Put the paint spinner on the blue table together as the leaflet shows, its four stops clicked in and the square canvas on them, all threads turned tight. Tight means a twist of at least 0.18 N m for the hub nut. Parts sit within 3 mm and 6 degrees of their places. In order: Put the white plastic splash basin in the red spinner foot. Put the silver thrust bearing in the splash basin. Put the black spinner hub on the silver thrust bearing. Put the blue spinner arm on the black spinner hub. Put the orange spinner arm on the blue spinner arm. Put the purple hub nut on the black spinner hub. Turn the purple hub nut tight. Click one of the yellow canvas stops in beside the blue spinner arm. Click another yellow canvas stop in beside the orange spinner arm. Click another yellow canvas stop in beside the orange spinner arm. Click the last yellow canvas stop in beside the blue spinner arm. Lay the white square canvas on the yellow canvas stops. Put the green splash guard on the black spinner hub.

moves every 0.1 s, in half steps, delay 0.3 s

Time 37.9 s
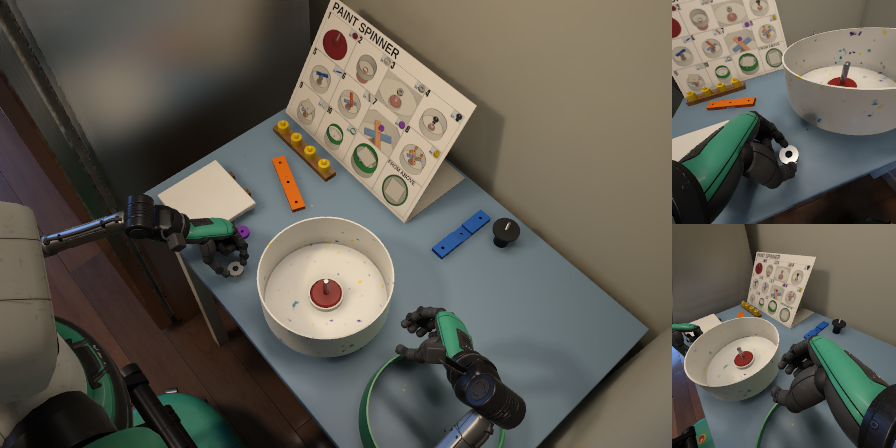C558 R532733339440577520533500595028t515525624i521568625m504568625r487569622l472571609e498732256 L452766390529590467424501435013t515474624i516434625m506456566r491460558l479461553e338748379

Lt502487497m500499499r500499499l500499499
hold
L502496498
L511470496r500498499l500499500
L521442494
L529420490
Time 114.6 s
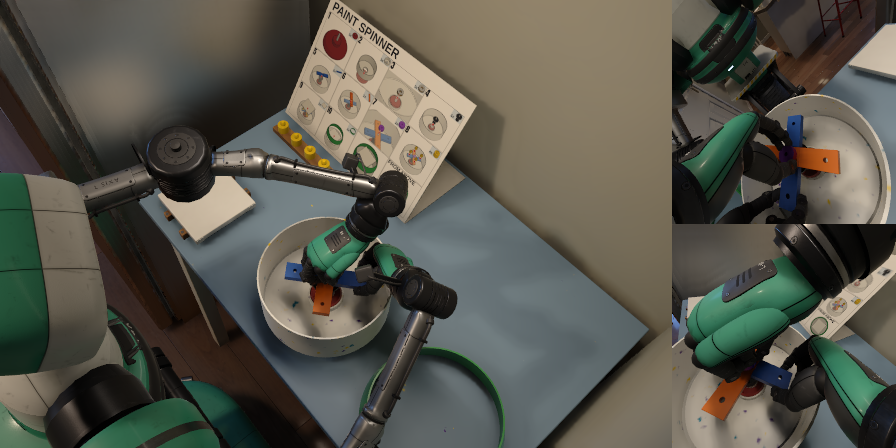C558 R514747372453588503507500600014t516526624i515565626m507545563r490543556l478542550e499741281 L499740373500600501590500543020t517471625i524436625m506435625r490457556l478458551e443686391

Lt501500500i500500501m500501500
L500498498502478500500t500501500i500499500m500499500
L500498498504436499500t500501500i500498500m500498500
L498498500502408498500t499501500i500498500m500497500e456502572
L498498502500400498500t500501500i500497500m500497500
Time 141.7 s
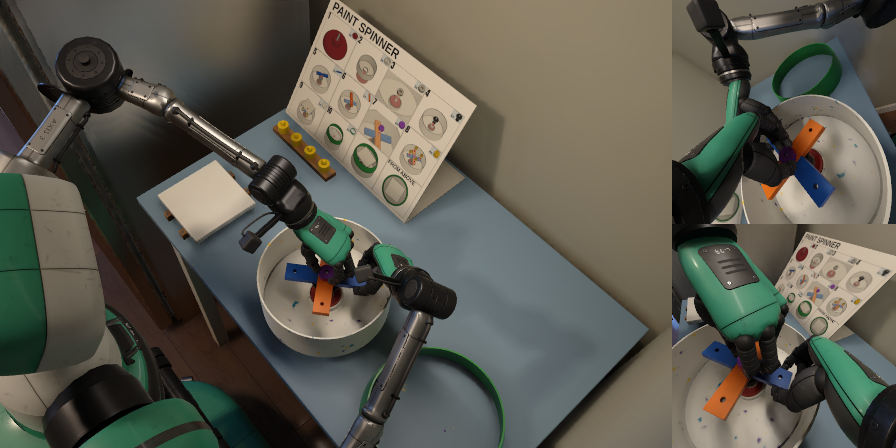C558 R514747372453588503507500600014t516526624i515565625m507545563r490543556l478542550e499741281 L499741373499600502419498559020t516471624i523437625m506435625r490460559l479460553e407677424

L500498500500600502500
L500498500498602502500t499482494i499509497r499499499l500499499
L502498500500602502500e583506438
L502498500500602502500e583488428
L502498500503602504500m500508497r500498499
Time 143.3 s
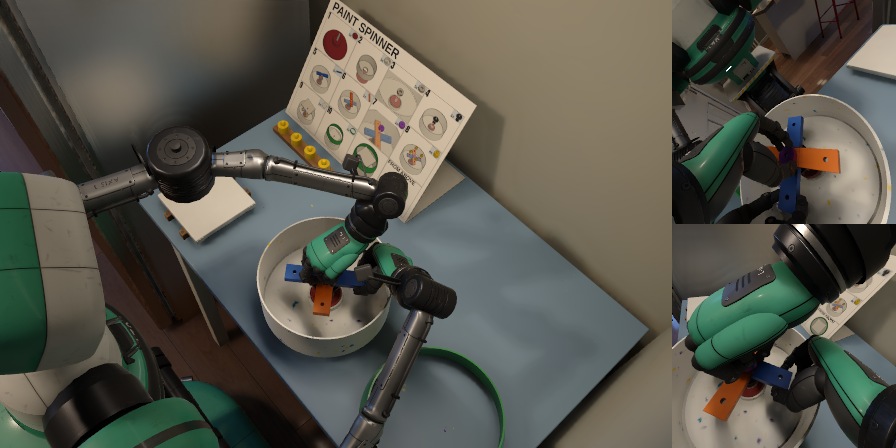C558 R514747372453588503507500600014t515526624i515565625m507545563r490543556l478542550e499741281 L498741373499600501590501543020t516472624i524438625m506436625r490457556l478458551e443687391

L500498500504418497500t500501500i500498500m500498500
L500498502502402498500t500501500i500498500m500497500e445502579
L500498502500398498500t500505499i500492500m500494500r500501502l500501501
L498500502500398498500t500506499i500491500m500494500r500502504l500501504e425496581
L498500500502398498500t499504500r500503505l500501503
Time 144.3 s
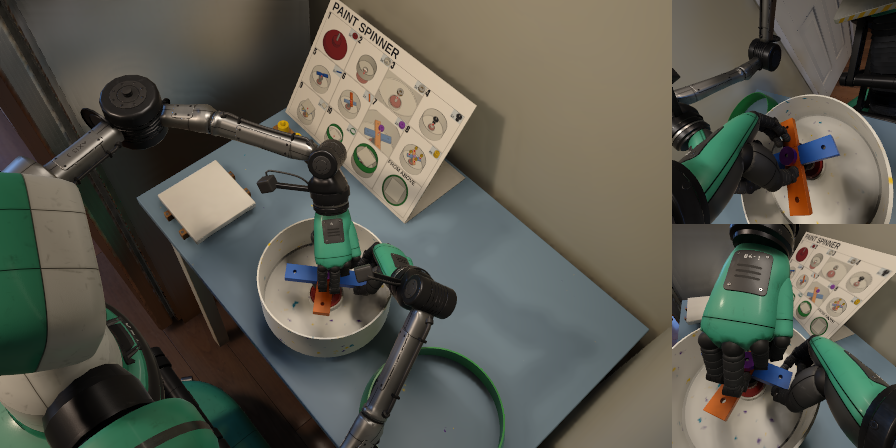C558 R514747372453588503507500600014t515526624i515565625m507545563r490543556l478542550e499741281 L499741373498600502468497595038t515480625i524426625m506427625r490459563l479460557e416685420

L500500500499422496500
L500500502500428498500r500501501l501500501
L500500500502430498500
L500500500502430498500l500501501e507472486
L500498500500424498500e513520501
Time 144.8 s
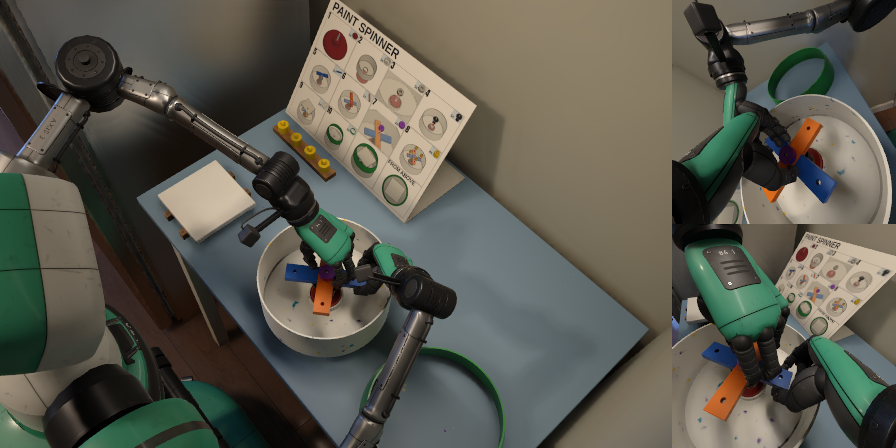C558 R514747372453588503507500600014t515526624i515565625m507545563r490543556l478542550e499741281 L499741373499600502410498543038t515480624i524426625m506427625r490459565l478460559e407667421

L500500502500412500500
L502498502502402498500
L504498499504398497500
L502498498502416500500e562496454
L500500500502456500500
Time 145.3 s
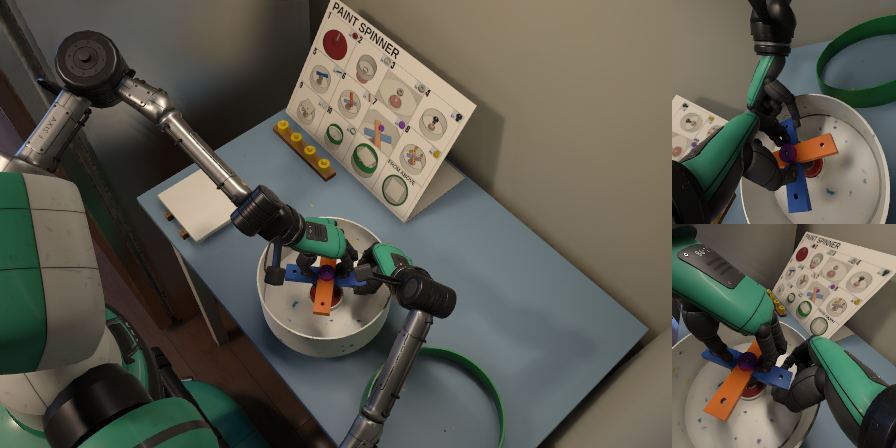C558 R514747373453588503507500600014t515526624i515565625m507545563r490543556l478542550e499741281 L498741373499600501405499469038t515480624i524426625m506427625r490460566l478461560e413665417

hold
hold
hold
Lt500499500i499501500m500501500
L502500498t500495500i499504500m500504500
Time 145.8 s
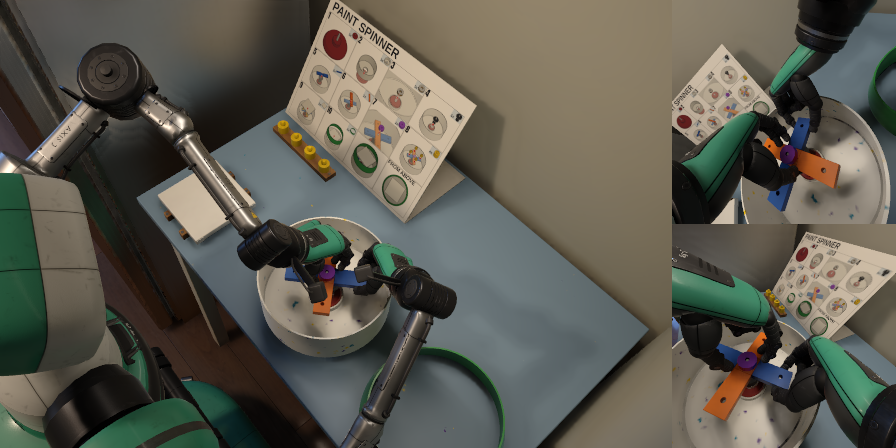C558 R514747372453588503507500600014t515526624i515565625m507545563r490543556l478542550e499741281 L499741373500600502424501435038t515480624i524426625m506427625r490460566l478461560e421664412

L502500500500502500500
L500500500t500496500i500504500m500504500
L498500500500502500500t500496500i500504500m500504500
L500500500500508502500t499496500m500504500
L500500500498542502500t499496500i500504500m500504500
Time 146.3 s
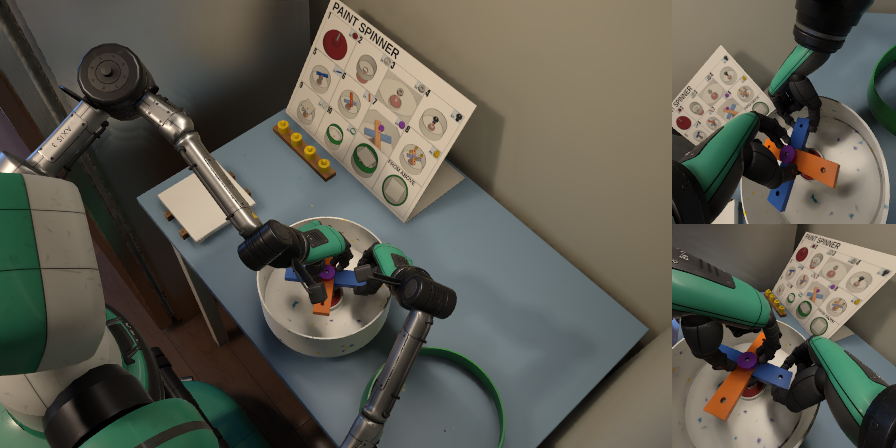C558 R514747372453588503507500600014t515526624i515565625m507545563r490543556l478542550e499741281 L499741373500600502423501436030t516475624i523430625m506431625r490460566l478461560e421664412

L500500500498580502500t500499500i500504500m500499500e445504540
L496500501498598502500t500501500i500504500
L496500501500600500500t500494499i500501500m500503499e446508534
L500500500498592500500t501481494i499507497m500510497r500499498l501499498e462506522
L500498500498582500500t502471489i498514495m499515495r500500497
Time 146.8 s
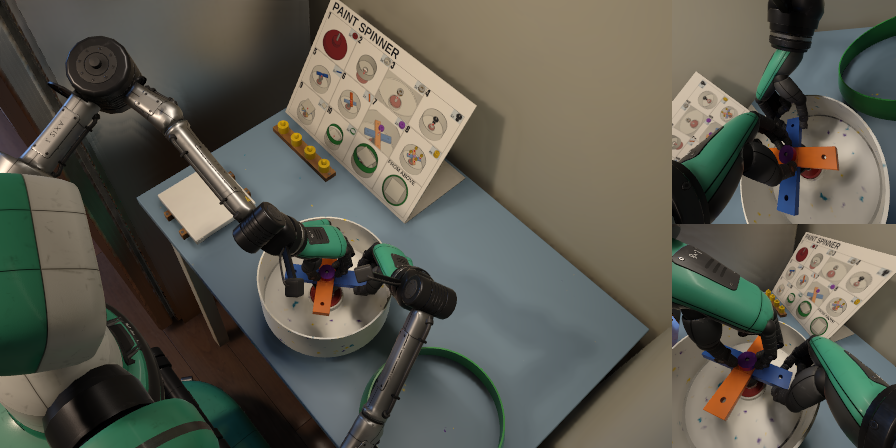C558 R514747372453588504507500600014t515526624i515565625m507545563r490543556l478542550e499741281 L499741373498600502402498480025t516473625i524434626m506432625r490460566l478461560e412665418

L500498500498576500500t503469488i498517495m499516494r500500497l501499497
L502496498498574500500t502472489i498515495m500514494r500500497e498570519
L502496498498574500500t501478492i498511497m501511496r500500497l500500498e509598514
L500498500498582500500t501478492i498509497m501510496r500500497l500500498
L500498500498592502500t501475491i498511497m500511496r500500497l500500498
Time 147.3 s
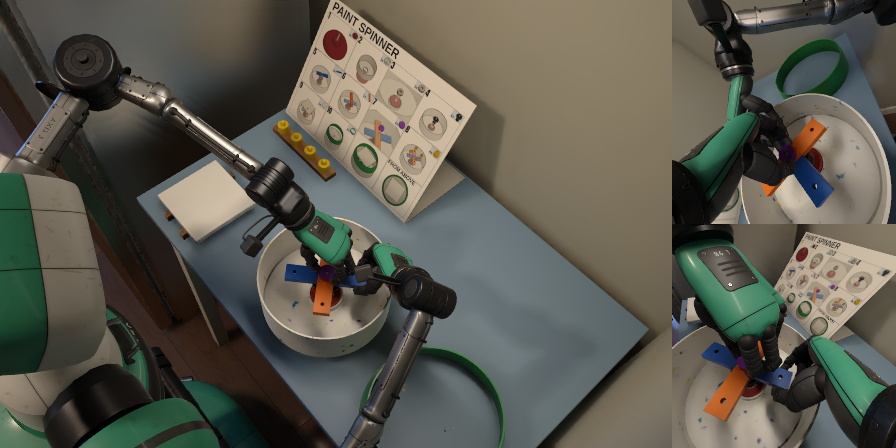C558 R514747372453588503507500600014t515526624i515565625m507545563r490543556l478542550e499741281 L498741373498600503416497553020t516470624i524436625m505435625r490460562l479460557e407674424

L500498498500600502500t502473489i498513495m500513494l500499498
L500498498500602502500t502470487i497515495m500515493r500499497l500499498
L500498498498602502500l500499498
L500498498500602502500m500514494l500499498e582498434
L500498498500602502500i498514495r500499499e580482424
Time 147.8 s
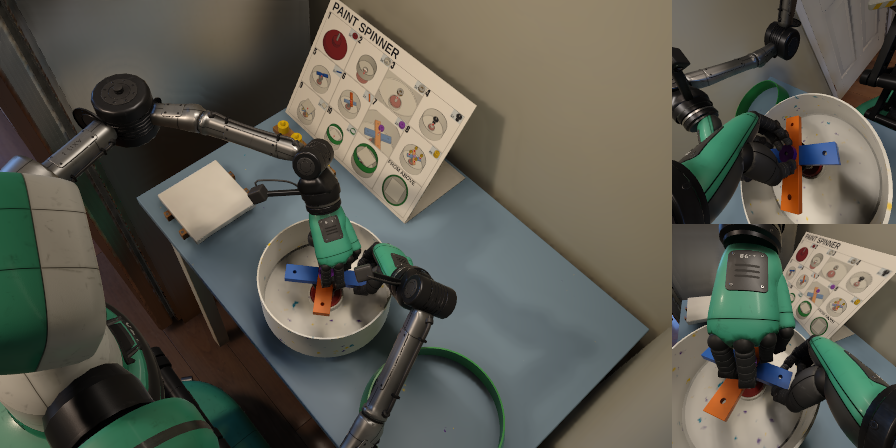C558 R514747372453588503507500600014t515526624i515565625m507545563r490543556l478542550e499741281 L499741373499600502484498599020t516470624i524436625m506435625r490459558l478459553e419691418

L500498498503602504500
L498496498503602504500
L498498498502602502500r499499499e553482420
L498496500504576501500
L498496500504536501500
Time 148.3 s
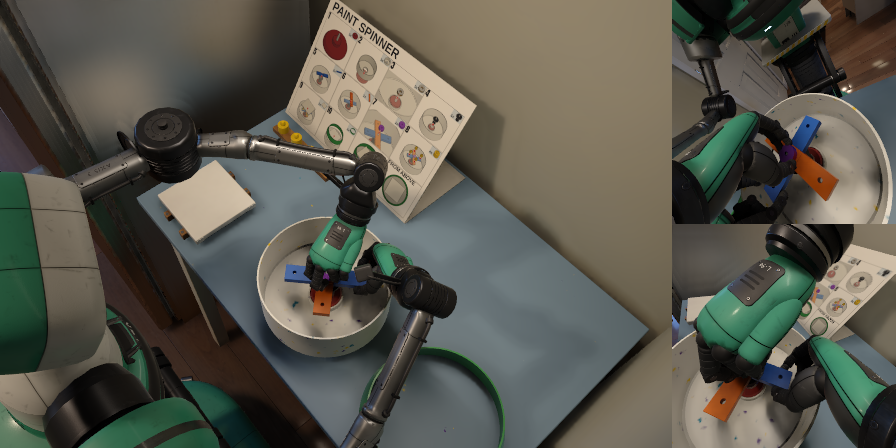C558 R514747372453588503507500600014t515526624i515565625m507545563r490543556l478542550e499741281 L499741373499600501571500571020t516471624i524436625m506435625r490458557l478458551e438690399

hold
Lt498469487r500499500
Lt499470488i498512496m500512495
Lt498485496i499506499m500506498
L498496500504498499500t501500500i500499500m500501500r500501500
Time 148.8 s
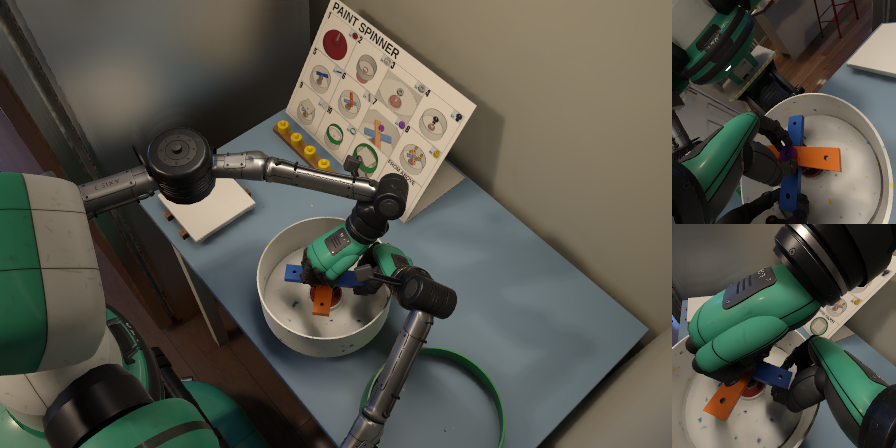C558 R514747372453588503507500600014t515526624i515565625m507545563r490543556l478542550e499741281 L499741373499600500590501543020t519471624i524436625m506436624r490457556l478458551e443688391

L498498502504472499500t500501500m500499500e488496521
L498498502504432499500t500501500i500498500m500498500
L498498502502408500500t500500499i500498500m500497500e450502574
L498498502502400498500t501501499i500497500m500496500
L498500502502396498500t499505499i500493500m500493500r500502502l500500502e426498585
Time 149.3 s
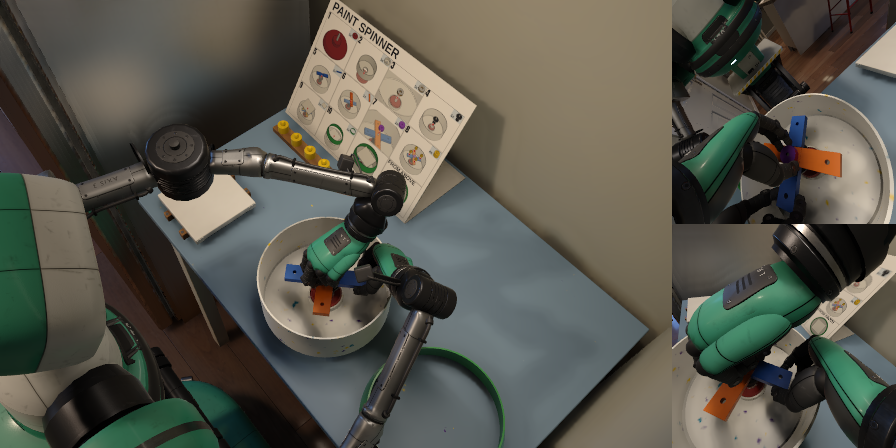C558 R514747372453588504507500600014t515526624i515565625m507545563r490543556l478542550e499741281 L499741372499600502578499563025t518475625i524434625m506435625r490458556l478458551e440688396

L498500502500396498500t497506500i500495500r500501506l501502505
L498500502499398496500t497504500i499496500r500501505l500501503e419488570
L500502500501398496500t498501500l501502505
L500500502501396496500t499499500r500500502
L500500502499396496500r500500502e436454534
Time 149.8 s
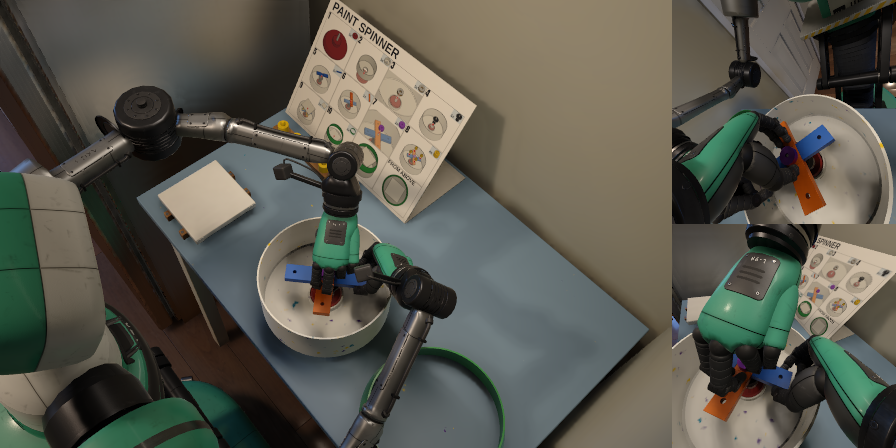C558 R514747372453588504507500600014t515526624i515565625m507545563r490543556l478542550e499741281 L499741373499600502496497600038t516481624i524428625m506427625r490460561l478460555e422687416

L500500500499406496500r500500502l500500502e452428516
L498500498499418496500r500500502
L500498500499426496500r500500502e483418487
L500500500500428498500r500500502
L500500500502430498500e508456480
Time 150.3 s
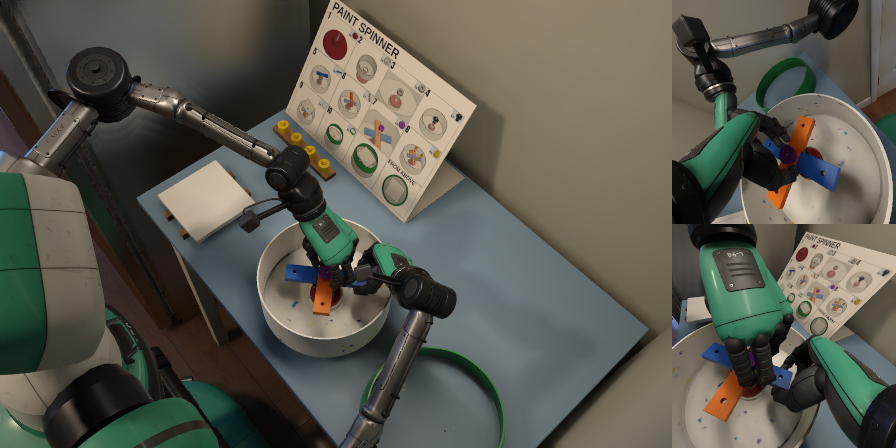C558 R514747372453588503507500600014t515526624i515565625m507545563r490543556l478542550e499741281 L499741373499600502420497560037t515480624i523427625m506427625r490460564l478461559e407673423

L500500500502430498500e508506498
L500500500500418498500e522524497
L502498502500404498500
L502498500502400498500
L502498500504404499500e566492454
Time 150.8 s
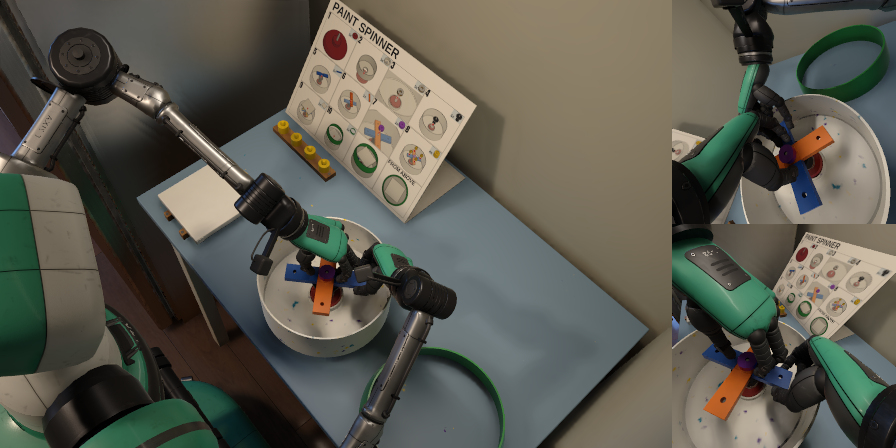C558 R514747372453588503507500600014t515526624i515565625m507545563r490543556l478542550e499741281 L498741373499600502400499495037t515480624i523427625m506427625r490460566l478461559e409665420

L502500500502436500500
L500500500502474500500
L498500500
hold
hold
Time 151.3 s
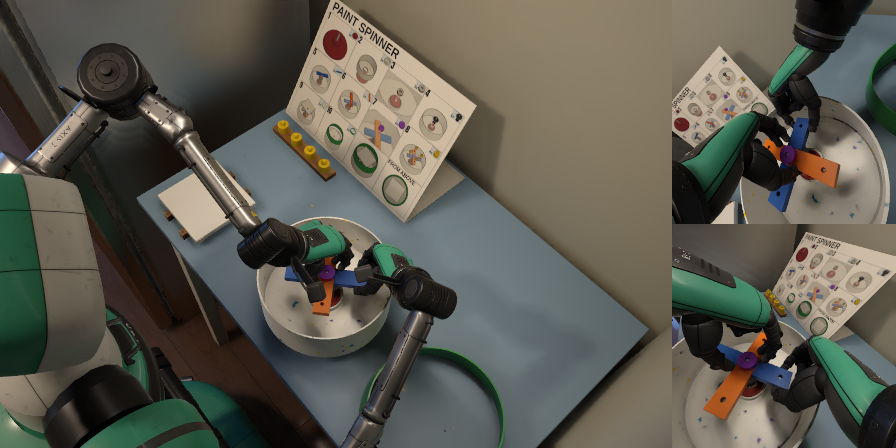C558 R514747372453588504507500600014t515526624i515565625m507545563r490543556l478542550e499741281 L499741373500600502424501435037t515480624i523427625m506427625r490460566l478461559e421665412

Rt502520494 Lt500496500i500504500m501504500
hold
L500500500500502500500t500496500m500504500
Lt500497500i500504500m500504500
L500500500500502500500t500497500m500504500
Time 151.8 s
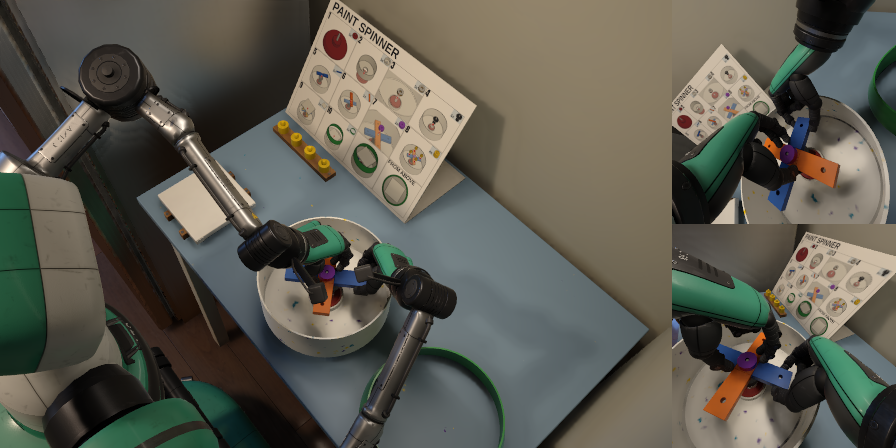C558 R514747372453588503507500600014t516526624i515565625m507545563r490543556l478542550e499741281 L499741373499600502424501435032t515477624i523430625m506430625r490460566l478461559e421665412

Lt499497500i500504500m500504500
L500500500498502500500t499496500i500504500m500499500
Lt499500500i500499500m500501500
L500500500500502500500t501488497i499505499m500506498r500500498l501500499
L500500500500504500500t502478493i499510497m499512496r500500497l501500497
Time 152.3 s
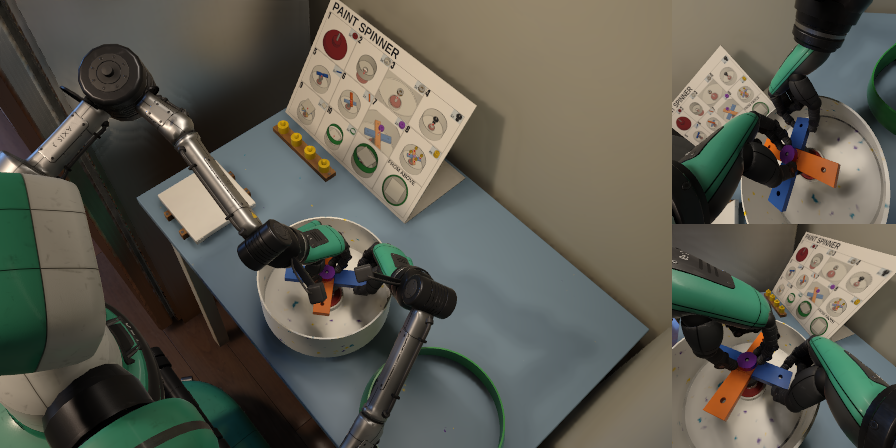C558 R514747372453588503507500600014t516526624i515565625m507545563r490543556l478542550e499741281 L499741373499600502423501437024t515473624i524434625m506433625r490460566l478461559e420665412

L500500500500532502500t502482495i499509498m499509497
L500500500500570502500t502481494i499510497m500509496r500500497l501500497e452502534
L498500500498592502500t502480493m500509496r500500497
L498500498498598502500t500480493l500500498e444510536
L500500498498592500500t498481493i498511496m501509496r500500497l500500498e458502523
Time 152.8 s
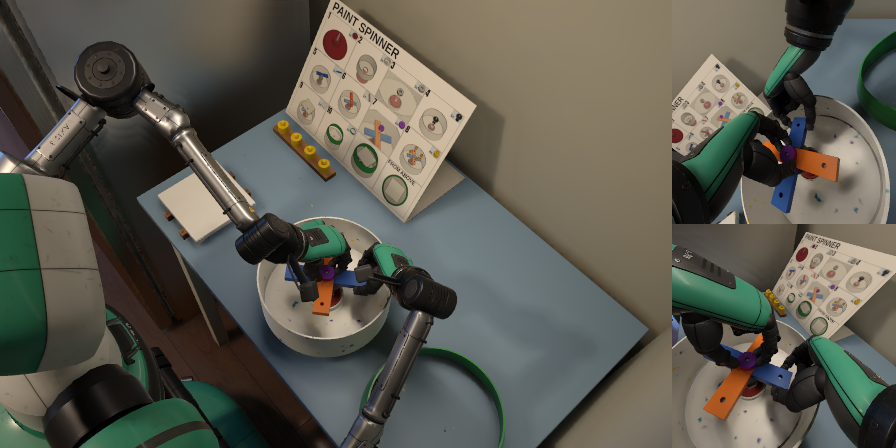C558 R514747372453588503507500600014t516526624i515565625m507545563r490543556l478542550e499741281 L499741373499600502409500458021t517471624i524435625m505435625r490460563l479461556e416665416

L500500498498582500500t496478492i498513496m501511496l500500498
L500500500500576500500t496475490i498513495m501514494r500499497l500499498
L500498500500574500500t495474490i498513496m500515494l500499498e494562520
L500498500498574500500m500514494e502590518
L500498502498580502500t494474489i499512496r500499499l500499499e516600507
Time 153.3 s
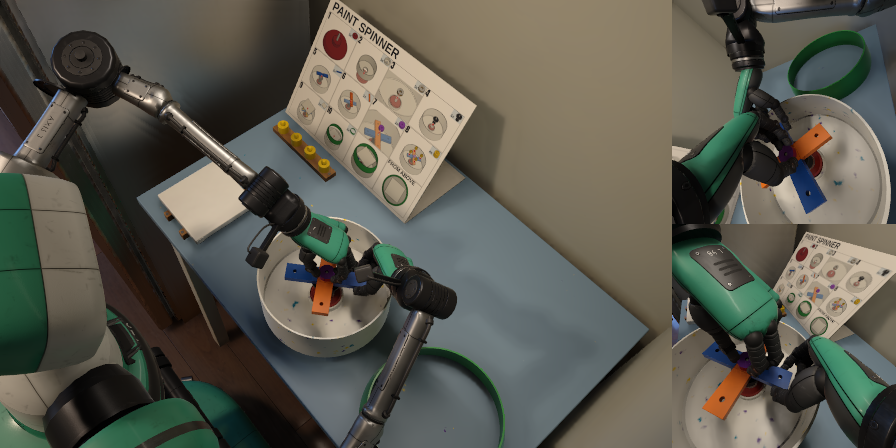C558 R514747372453588503507500600014t516526624i515565625m507545563r490543556l478542550e499741281 L499741373499600503407498537018t520469623i523436624m506435624r490460559l479460553e406669422

L500500502500590502500
L500500498498582500500t490474489r499499499l500499499
Rt499522494 L498498498498548500500
L500498500500518500500t487475489r500499499
Lt488475489i499504498
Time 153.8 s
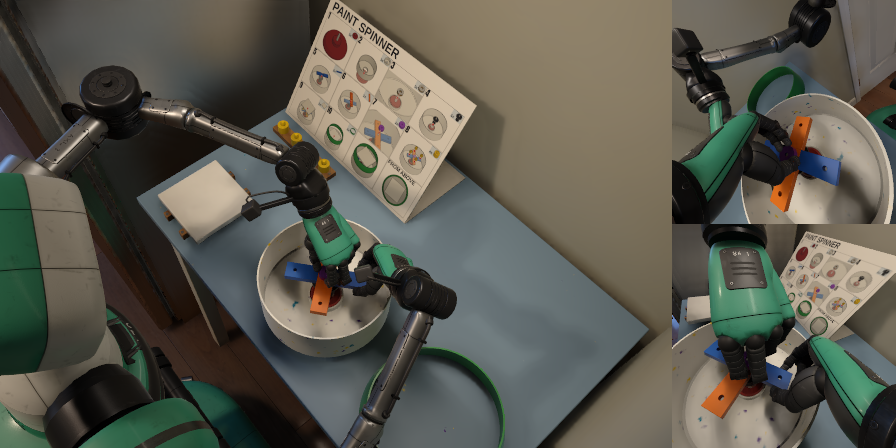C558 R514747372453588503507500600014t517525624i515564625m507545563r490543556l478542550e499741281 L499741373499600502455498589016t524468623i523438624m505437624r490458557l478459551e412689422

hold
Lt493485495i500502500m500508497
L507498505t499497499i500501500m500502499
Lt500501500i500499500m500499500
Lt499501500m500499500
Lt498501500i500498500m500498500
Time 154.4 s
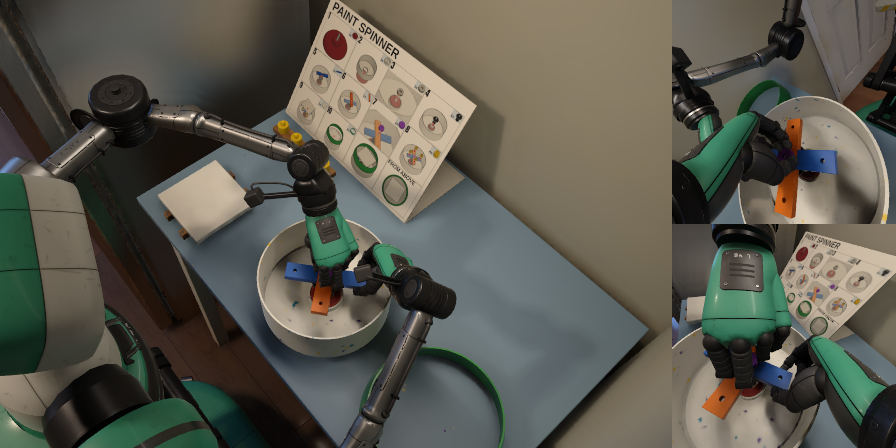C558 R514747372453588503507500600014t516525624i515564625m507545563r490543556l478542550e499741281 L498741372499600501462499593015t522468623i523441623m506436624r490458556l478458551e413690422

Lt498502500i500498500m500498500
Lt495508500i500491501m500494500r500502502l500501502
Lt492510501i500488502m500494501r500501504l500501503
Lt490510501i500491502l501503504
Lt495504501r500501506l501501505
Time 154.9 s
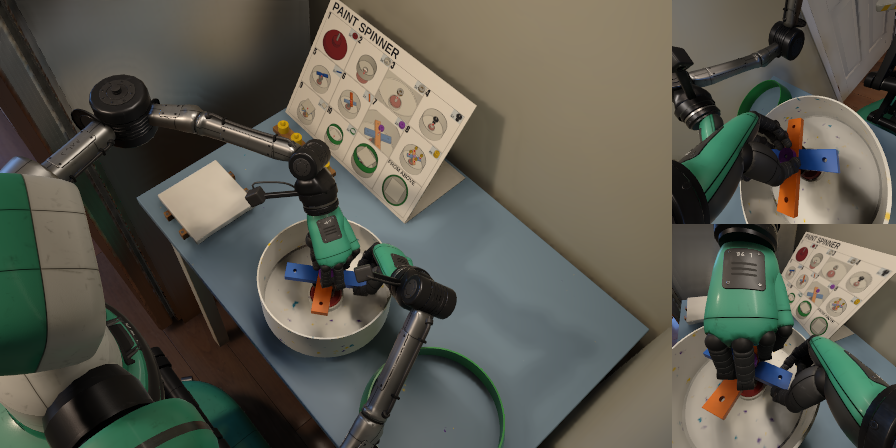C558 R514747372453588503507500600014t516525624i515564625m507545563r490543556l478542550e499741281 L498741372499600501462499593024t523473624i523436623m506432624r490458556l478459551e414690422

Lt499500500m500499500
Lr500501504l500500503
hold
Lr500500502l500500502
hold
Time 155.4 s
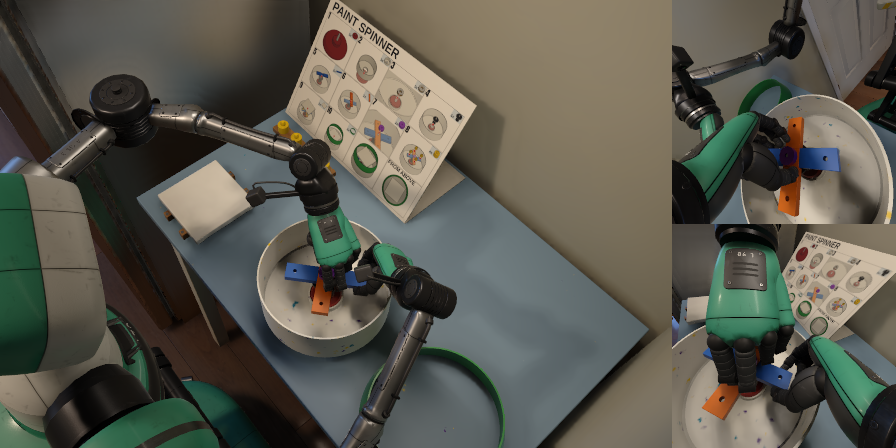C558 R514747372453588503507500600014t516525624i515564625m507545563r490543556l478542550e499741281 L499741373499600502462498593038t515480624i523427625m506427625r490460564l479461558e414690421

Lt500496500i500504500m500504500
Lt500495500i500505500m500505500
Li500505500m500505500
L500500500500502500500t500496500i500505500m500505500
Lt500496500i500505500m500505500
L500500500500502500500t500496500i500505500m500505500
L500500500500502500500t500501500i500505500m501500500
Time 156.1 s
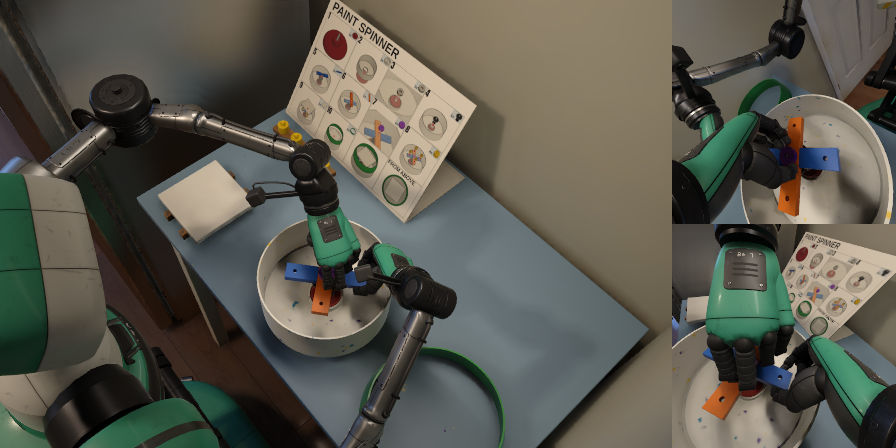C558 R514747372453588503507500600014t516525624i515564625m507545563r490543556l478542550e499741281 L498741373499600502462498593028t515475624i523432625m506432625r490460566l479461560e414690421

L500500500500502500500i500506500
Lt500488497i500504498m500506497r500500499l500500499
L500500502500502500500t502476493i499509497m499512496r500500497l500500497
L500500502500518500500t502476493i498508496m499511496l501500497
L500500502500556502500t502475492i498511496m499513495r500500497e545504470
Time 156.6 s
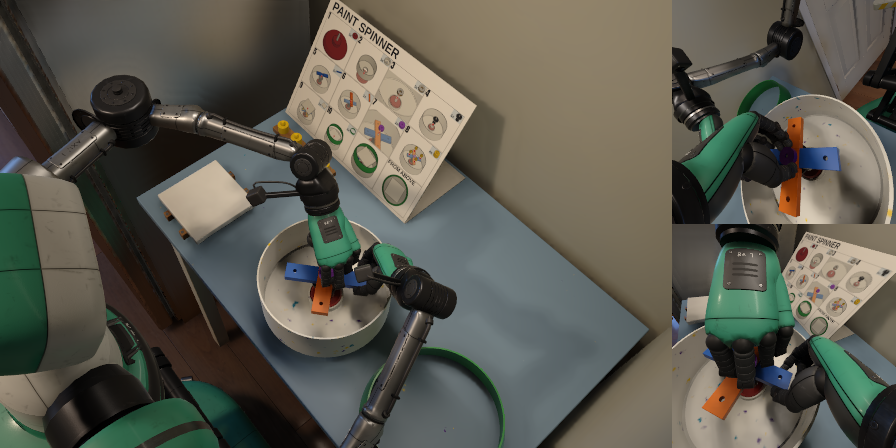C558 R514747372453588503507500600014t516525624i515564625m507545563r490543556l478542550e499741281 L499741372499600502464498593024t515475625i524438626m507434626r490460566l478461560e414690421

L500500502500588502500r500500497l501499498
L502500500500602502500t499473490i498514495m500514494l501500498
L500500500501604504500t496471488i498516494m500514494r500500497l500500498e582496424
L498500502501604504500t492468486i498518493m500514494r500500497l500500498
Rt497522494i503483495 L496498503500588502500t488468486m500512494l500500498
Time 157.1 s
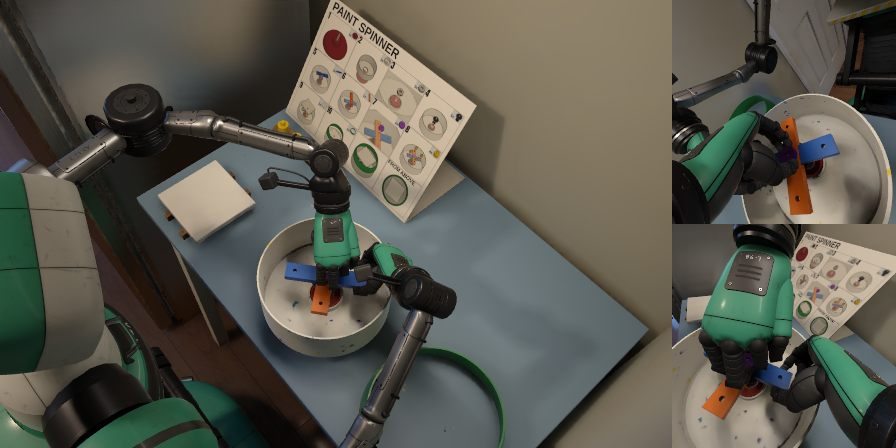C558 R514747372453588503507500600014t516525624i515564625m507544563r490543556l478542550e499741281 L499741373500600502510498600018t523471624i524437625m506438625r491460561l479460556e427692412

L496498503500550502500t484469487r499499498l500499498
Lt481471487i496518493
hold
Lt479471486m501511494r500499499l500499499
Rt498514497i502490498 Lt488481494i498511497m501507497
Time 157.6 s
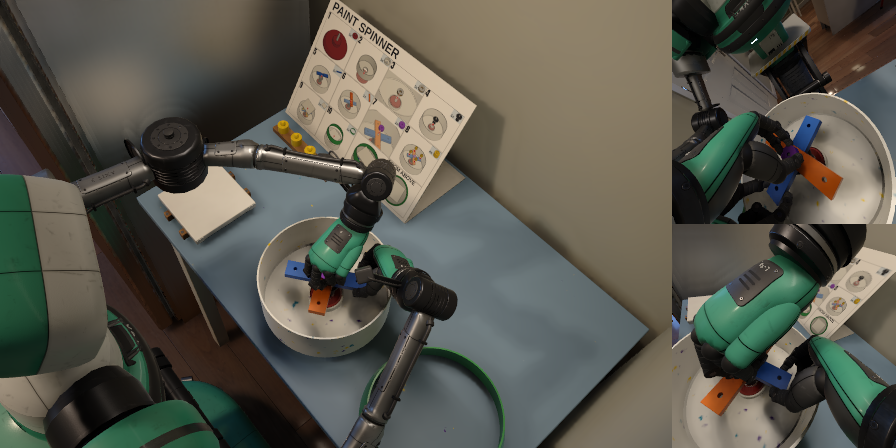C558 R514747372453588503507500600015t517524625i516563625m507544563r490543556l478542550e499741281 L499741372500600501571500571013t531468623i525438625m504441624r490460558l479460552e438691398

Rt499502500i500498500 Lt497497500i500502500m500501500r500500501l500501500
R497506505498500500500t500499500i500501500 Lt500501500i500499500m500499500r500501501l500501501
Rt500499500i500502500 Lt500502500i500499500m500498500
R500496502t500499500i500502500 Lt499502500i500498500m500497500
R500482500502500500500t500499500i500503500 L500500502502502500500t499503500i500498500m500497500
R504464499t499494499i500509500m500499503r500498502l500499502 L500494502t494508500i500493499m501491500r500500502l501500502
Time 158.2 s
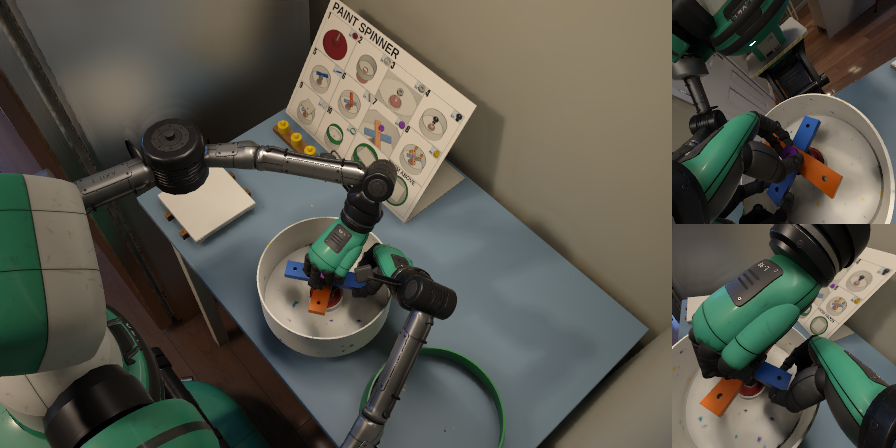C558 R514747372453588502507501600018t517521625i516564625m507545563r490543556l478542550e499741281 L499741373499600501571500570016t532469623i525436626m504440624r490460558l478460552e438691398

R512448498i500509500m500500506r500497504l501498505 L500482500500500500500t489510501i499492499m502488500r500500504l500500502
R522442487500502502500t498498500m500500506r500498507l501499504 L500468500t488507501i499494500m503489500r500501504l501502503e500480500
R531452463501508506500i499503500m499500506l501499506 L500458500t491503501m502496501r500500502l501502503e498474500
R538468437502512510500t499502500m499499505r500499503 L500456498t495501501m501500501r500500502l501501503
R541486420503516514500m500500504r500500502l500499504 L500466498t497500500r500500502
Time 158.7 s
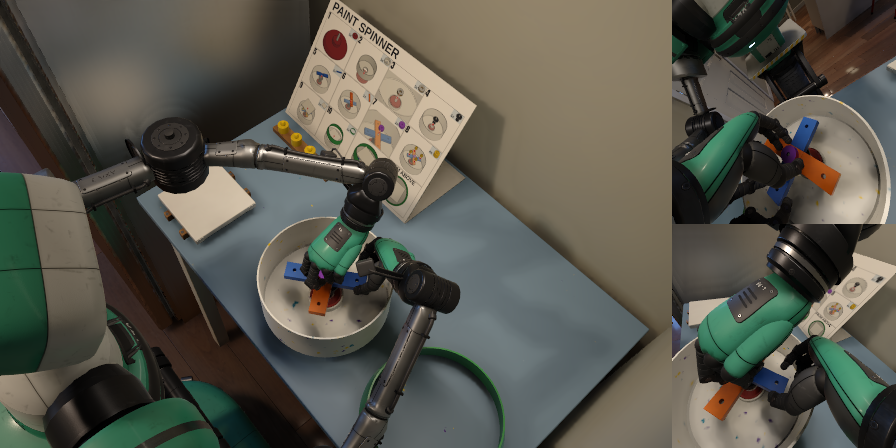C558 R515739372453588503507500600028t517516624i516573625m507544567r490541559l478540554e503738283 L499738373499600502572499570035t523478624i524428625m505428625r490460561l478460554e439689398

R539494414503518516500m500500502r500500502 L500478498500484500500m500501500r500500502l500500502
R537500413503518516500m500500501r500500502 L500490500500444500500r500500502
R535500421501516516500r500500502 L498498502500412498500t499500500e440504574
R528500437500514512500 L496500503500398498500r500499502l500499501
R520500451502510510500 L498498502500396498500
